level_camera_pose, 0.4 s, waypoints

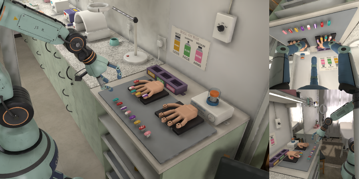R -102 529 810, 46 85 25, 7 -32 94, 57, tips 0 -37 147, 31 18 147, -31 18 147. Base. Camera 1619, 0 58 82, 100 1 0
R474632453546585525507468594057t500500500i500500500m500500500 B500500500

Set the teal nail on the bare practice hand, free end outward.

R466642455536591523467490594057t500499500i501500500
